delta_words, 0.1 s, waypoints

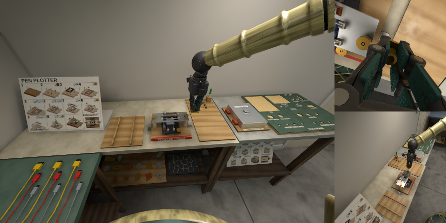R 148 407 548, 1 100 0, 98 -1 18, 13. Base. Head -3 39. Camera 550, 0 63 78, 100 0 0

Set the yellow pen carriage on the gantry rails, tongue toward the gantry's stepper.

R left 33 up 2 near 7 tipnear 1 ccw 33 close 12 B500500500 E502503
